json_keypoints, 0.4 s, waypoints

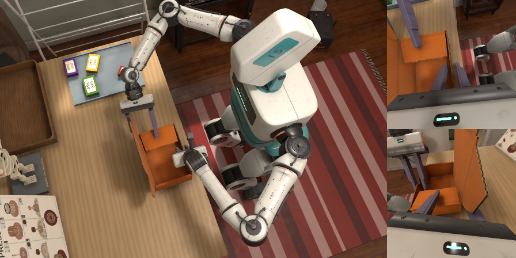R 510 -47 77, 2 82 -57, 97 -16 -20, 75. L 384 37 47, 4 -50 -86, -100 -1 -4, 28. Base. Camera 547 502 1588, -14 -32 -93, -95 32 4
{"right": {"points": [507.5, -145.7, 145.5, 463.4, -39.6, 86.5, 555.7, -54.4, 67.8]}, "left": {"points": [379.5, 97.0, 150.7, 360.2, 36.5, 46.2, 407.8, 37.1, 47.9]}, "base": [0.0, 0.0, 0.000]}

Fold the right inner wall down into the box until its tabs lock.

{"right": {"points": [507.8, -146.5, 143.6, 464.0, -41.0, 83.7, 555.8, -55.5, 65.7]}, "left": {"points": [398.8, 74.1, 205.4, 385.0, 15.3, 100.4, 418.6, 15.7, 101.1]}}
